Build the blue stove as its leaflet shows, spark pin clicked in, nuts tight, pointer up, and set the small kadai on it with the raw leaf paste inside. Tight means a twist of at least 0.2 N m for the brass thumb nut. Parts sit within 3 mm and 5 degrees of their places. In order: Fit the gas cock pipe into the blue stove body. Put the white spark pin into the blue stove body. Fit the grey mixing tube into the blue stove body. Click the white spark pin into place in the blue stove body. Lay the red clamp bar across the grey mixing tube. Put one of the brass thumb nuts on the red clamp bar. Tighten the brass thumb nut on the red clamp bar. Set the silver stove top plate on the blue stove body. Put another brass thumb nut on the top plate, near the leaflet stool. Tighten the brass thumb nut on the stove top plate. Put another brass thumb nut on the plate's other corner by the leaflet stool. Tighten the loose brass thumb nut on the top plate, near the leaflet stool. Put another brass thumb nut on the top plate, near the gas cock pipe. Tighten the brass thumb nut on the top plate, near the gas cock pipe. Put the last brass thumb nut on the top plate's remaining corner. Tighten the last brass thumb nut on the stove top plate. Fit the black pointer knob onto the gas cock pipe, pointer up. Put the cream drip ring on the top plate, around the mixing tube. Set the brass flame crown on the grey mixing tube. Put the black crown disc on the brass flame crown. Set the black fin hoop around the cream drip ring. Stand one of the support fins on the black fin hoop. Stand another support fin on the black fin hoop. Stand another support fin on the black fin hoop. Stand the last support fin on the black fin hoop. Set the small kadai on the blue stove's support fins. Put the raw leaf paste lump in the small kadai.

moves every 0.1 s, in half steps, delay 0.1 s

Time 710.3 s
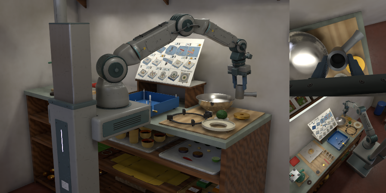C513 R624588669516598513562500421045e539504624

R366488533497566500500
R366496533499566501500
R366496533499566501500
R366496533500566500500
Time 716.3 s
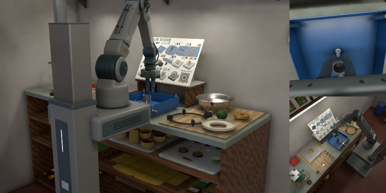C513 R508603707500600500576500436024e490480649

R500504500
R501522499
R501542499
R501548499
R500540500
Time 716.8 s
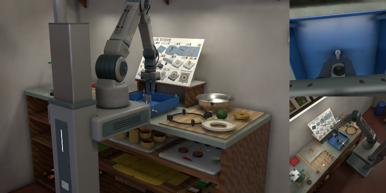C513 R508607707500600500577500436024e490483651

R500528500
R500518500
R500508500
hold
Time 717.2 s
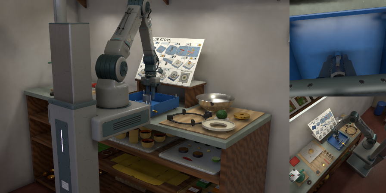C513 R508614707500600500576500436024e492486654

hold
R500500500500500500476
hold
hold
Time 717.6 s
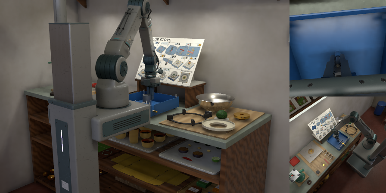C513 R508614707500600500576500436008e492486655

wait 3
R500496500
R500490500
R500480500
R500476500
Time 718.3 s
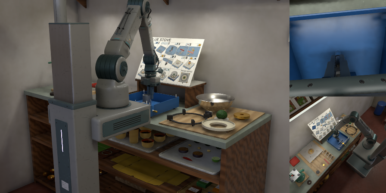C513 R508613707500600500576500436007e491486654

R500482500
hold
hold
hold
R500504500
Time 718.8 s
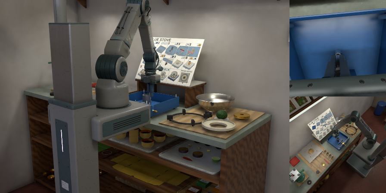C513 R508610707500600500576500436007e491484652

R500508500
R500510500
R501510499
R501512499
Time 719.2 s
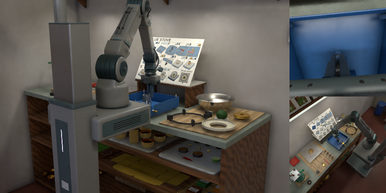C513 R508611707500600500576500436007e491485653

R500514500
R500514500
R500512500
R500508500
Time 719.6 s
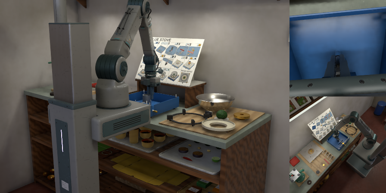C513 R508614707500600500576500436007e492486654

hold
hold
R500502500
R500500500
hold
hold
R500498500
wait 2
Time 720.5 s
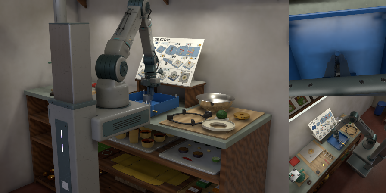C513 R508614707500600500576500436007e492486655

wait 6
R500500500500500500514
hold
hold
hold
R500498500
R500486500
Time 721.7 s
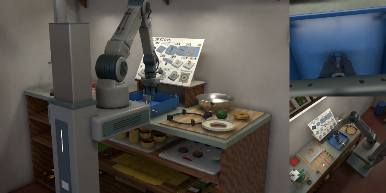C513 R508614707500600500576500436021e492486655

R500470500
R500454500
R500450500
R500464500
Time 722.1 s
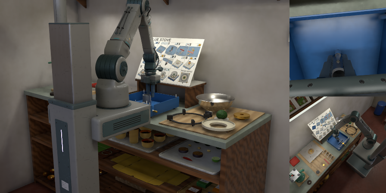C513 R508609707500600500576500436021e491483652

hold
hold
hold
R490482504
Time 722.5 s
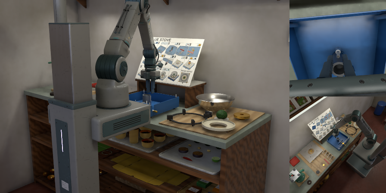C513 R508604707500600500576500436021e490481650

R472466512500502500512
R434472531
R401492546500504500500
R381504555
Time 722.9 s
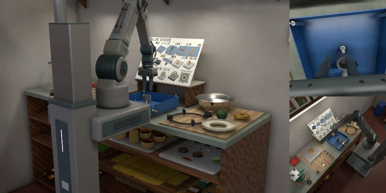C513 R502600710500600501576500435033e486479649

R378504555499504501500
R381504555500504500500
R381506555500504500500
R380504554e446530534
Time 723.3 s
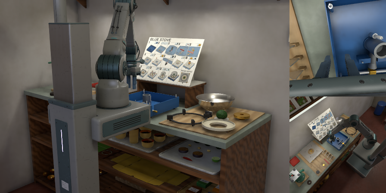C513 R477600722500600500574500433033e473483656

R381504555500504500500
R381504555
R380506556500504500500
R380504556
